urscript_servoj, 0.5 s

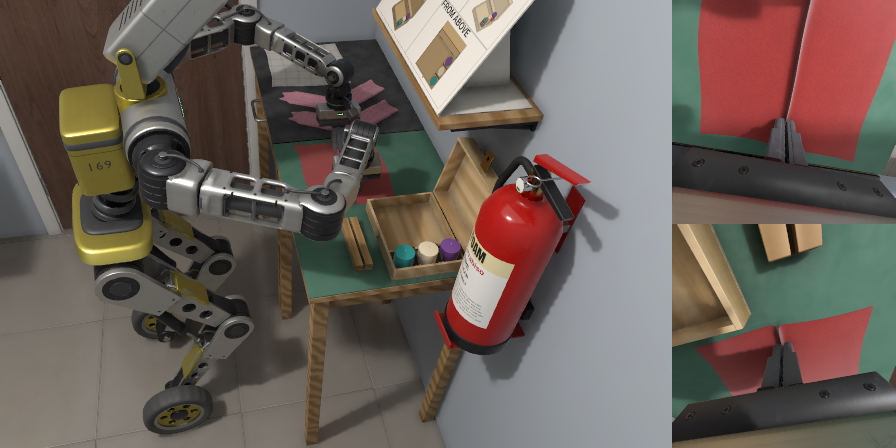R joints 84 32 -91 88 -90 76 -26, 490 -94 15, 2 18 -98, -99 14 0, 2. L joints 90 26 -100 77 -80 74 -48, 514 89 15, -2 -17 -98, -99 13 0, 2. Torso joints 316. Base. Camera 53 -1061 991, 27 64 -72, 94 -33 6
servoj([1.4677, 0.5508, -1.5888, 1.5376, -1.5734, 1.3342, -0.4571]) # right
rq_move(251) # right
servoj([1.5726, 0.4496, -1.7454, 1.3474, -1.3986, 1.2831, -0.8369]) # left
rq_move(251) # left
set_torso([0.316])
set_base([0.000, 0.000, 0.0000])

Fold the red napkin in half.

servoj([1.5510, 0.5654, -1.5495, 1.5829, -1.5415, 1.4090, -0.4248]) # right
rq_move(255) # right
servoj([1.6623, 0.4755, -1.7198, 1.4000, -1.3673, 1.3360, -0.8083]) # left
rq_move(255) # left
set_base([0.000, 0.000, -0.0002])
